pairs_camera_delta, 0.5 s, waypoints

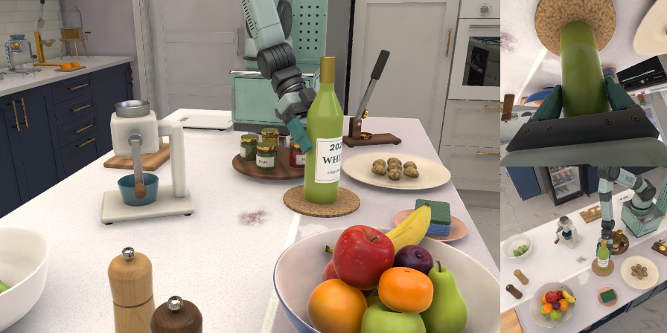R 155 -54 1007, 42 86 -28, 80 -21 56, 77. Camera 434, -1 -94 -34

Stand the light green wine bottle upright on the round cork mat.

position x=+1 y=+0 z=+0 grip=+17
